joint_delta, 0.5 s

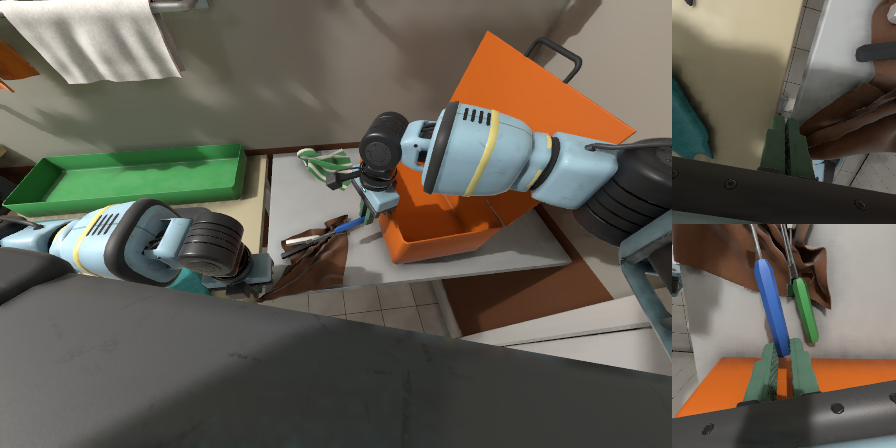R joints 112 14 -97 88 87 -81 -49, 494 -11 865, -2 3 -100, 83 55 0, 14. L joints 77 55 -78 141 61 -94 99, 298 210 814, 0 1 -100, 28 -96 -1, 2. Torso joints 414. Base. Head 9 57. Camera 179 11 1307, 53 9 -84, 16 -99 0

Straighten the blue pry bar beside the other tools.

R487525506602483541733486 L499500499500499500500499 B500500500 E500500
